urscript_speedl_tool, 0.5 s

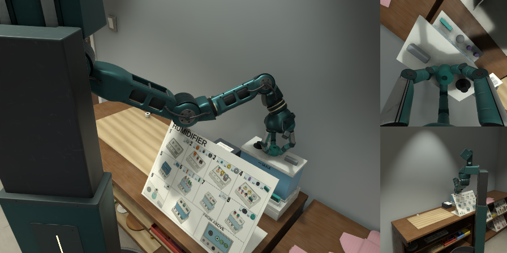R 326 553 771, 8 100 0, -83 7 55, 28, tips 0 -20 152, 21 12 151, -20 12 151. Base. Camera 752, 3 52 85, 100 -5 0

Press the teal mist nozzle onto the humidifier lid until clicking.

speedl(in_tool([0.001, 0.001, 0.017, 0.00, 0.00, 0.00]), a=5)
rq_move(231)
set_thumb([0.000, 0.000, 0.000])
set_index([0.000, 0.000, 0.000])
set_middle([0.000, 0.000, 0.000])
set_base([0.000, 0.000, 0.000])
